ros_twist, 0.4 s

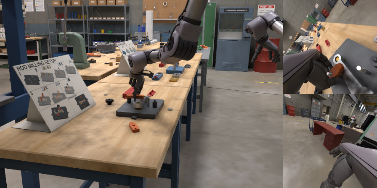R 419 -300 241, 34 -7 -94, -2 -100 7, 96, tips 15 -12 123, 26 105 124, 5 106 125, -16 106 122, -40 102 103. L 522 365 73, 15 23 -96, -86 52 -1, 22, tips 15 -26 124, 22 -63 126, 5 -63 124, -12 -43 55, -28 -40 51. Base. Camera -838 726 440, 93 -27 -25, -28 -96 0

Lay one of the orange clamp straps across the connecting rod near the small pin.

right_twist: {linear: {x: 0.000, y: 0.000, z: 0.000}, angular: {x: 0.00, y: 0.00, z: 0.00}}
right_gripper: {position: 0.096}
right_thumb: {thumb_x: 0.000, thumb_y: 0.000, thumb_z: 0.000}
right_index: {index_x: 0.000, index_y: 0.000, index_z: 0.000}
right_middle: {middle_x: 0.000, middle_y: 0.000, middle_z: 0.000}
right_ring: {ring_x: 0.000, ring_y: 0.000, ring_z: 0.000}
right_little: {little_x: 0.000, little_y: 0.000, little_z: 0.000}
left_twist: {linear: {x: 0.002, y: 0.000, z: -0.001}, angular: {x: 0.00, y: 0.00, z: 0.00}}
left_gripper: {position: 0.024}
left_thumb: {thumb_x: -0.009, thumb_y: 0.087, thumb_z: 0.035}
left_index: {index_x: 0.005, index_y: -0.052, index_z: 0.020}
left_middle: {middle_x: 0.000, middle_y: -0.042, middle_z: 0.017}
left_ring: {ring_x: 0.000, ring_y: 0.000, ring_z: 0.000}
left_little: {little_x: 0.000, little_y: 0.000, little_z: 0.000}
cmd_vel: {linear: {x: 0.000, y: 0.000}, angular: {z: 0.000}}
